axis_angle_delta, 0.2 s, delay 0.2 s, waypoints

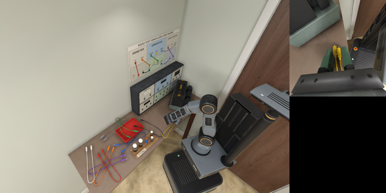R 148 -260 40, -72 -35 -60, -43 90 -1, 24. Base. Camera 688 397 1039, -23 -69 -68, -95 31 1

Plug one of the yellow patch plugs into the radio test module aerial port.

position: 1.0 0.6 -0.2; rotation: 0.05 -0.32 -0.95 0.5; gripper: 1.2
base: 0.0 0.0 0.0
